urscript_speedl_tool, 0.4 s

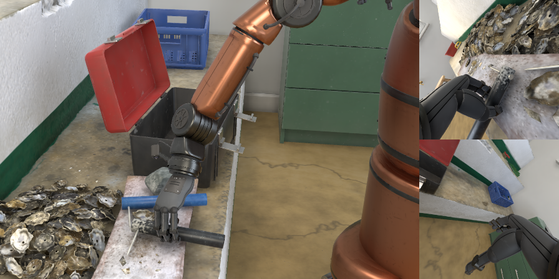R 476 272 1669, 0 100 0, -64 0 77, 81, tips 13 -10 103, 18 89 104, 3 90 105, -11 90 102. L -58 607 967, 5 100 -2, 39 0 92, 20, tips 13 -20 104, 18 -54 106, 3 -52 105, -11 -50 103. Camera 667, 1 39 92, 100 -3 0

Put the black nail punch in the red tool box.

speedl(in_tool([0.000, 0.000, 0.000, 0.00, 0.00, 0.00]), a=5) # right
rq_move(0) # right
set_thumb([0.000, 0.000, 0.000]) # right
set_index([0.000, 0.000, 0.000]) # right
set_middle([0.000, 0.000, 0.000]) # right
set_ring([0.000, 0.000, 0.000]) # right
speedl(in_tool([-0.006, 0.000, -0.127, 0.00, 0.00, 0.00]), a=5) # left
rq_move(242) # left
set_thumb([0.001, -0.006, -0.002]) # left
set_index([-0.001, 0.003, -0.001]) # left
set_middle([0.001, 0.002, 0.000]) # left
set_ring([0.002, 0.003, -0.002]) # left
